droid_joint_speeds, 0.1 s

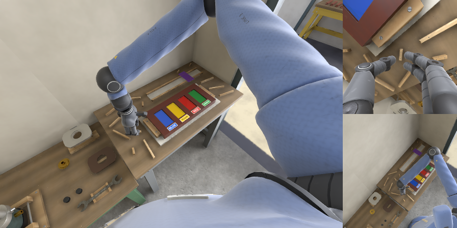R joints 99 8 -117 116 -67 -9 33, 583 77 58, 12 -3 -99, -95 28 -12, 20, tips 0 -22 177, 15 20 178, -15 21 178. Torso joints 796. Base. Head -13 53. Camera 129 -19 743, 58 -13 -80, -23 -97 0

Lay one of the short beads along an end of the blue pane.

[-0.12, -0.01, -0.08, -0.09, 0.06, -0.11, -0.12, 0.87, 0.000, 0.000, 0.000, 0.000, 0.000, 0.000, 0.000, 0.000, 0.000, 0.001, 0.000, 0.000, 0.00, 0.00, 0.00]
